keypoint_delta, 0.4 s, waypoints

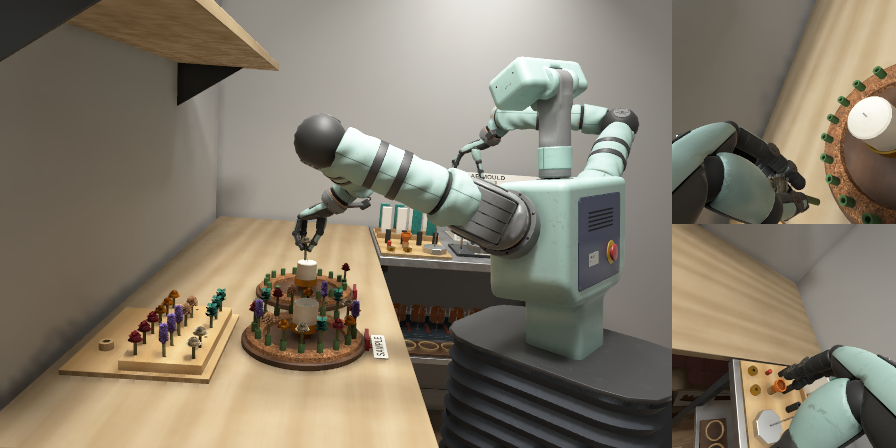R 405 144 1624, 0 100 0, -72 0 70, 81, tips 13 -10 103, 18 89 104, 3 90 105. L -48 303 1231, -14 98 -13, 89 7 -46, 1, tips 13 -31 104, 20 -45 105, 6 -46 105. Base. Camera 454, 1 20 98, 100 -7 0

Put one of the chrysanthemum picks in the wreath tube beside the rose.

R501500501499501499499500499 L553500588499500501506501495t500500500i500499500m500501499 B500500500
